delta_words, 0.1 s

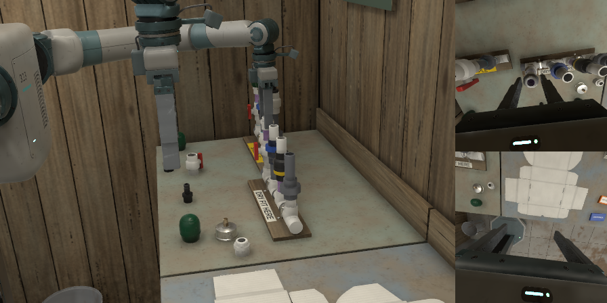R -110 285 792, 0 100 0, 11 0 -99, 128. L 86 466 1455, 0 100 0, 14 0 -99, 51. Base. Camera 682, -2 36 93, 100 6 0

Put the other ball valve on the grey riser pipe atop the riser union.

R right 0 L left 4 up 28 away 2 tipaway 0 B500500500
